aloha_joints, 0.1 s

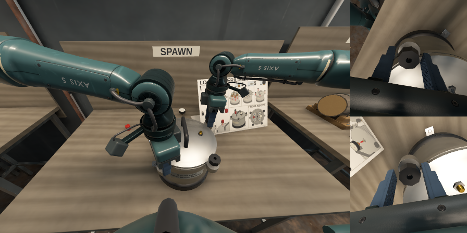R joints 114 37 -108 97 -71 85 -27, 471 -158 182, -1 1 -100, -99 11 1, 41. L joints 117 20 -97 122 -67 79 30, 294 20 183, 0 0 -100, 93 37 0, 41. Torso joints 293. Base. Camera 116 -4 475, 80 -4 -61, -5 -100 0
[2.042, 0.346, -1.701, 2.126, -1.173, 1.374, 0.520, 0.37, 1.989, 0.638, -1.877, 1.687, -1.236, 1.486, -0.479, 0.37, 0.293, 0.000, 0.000, 0.000]

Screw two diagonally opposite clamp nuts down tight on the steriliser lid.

[2.096, 0.337, -1.750, 2.126, -1.141, 1.328, 0.971, 0.37, 1.948, 0.644, -1.821, 1.684, -1.266, 1.524, -0.940, 0.37, 0.293, 0.000, 0.000, 0.000]
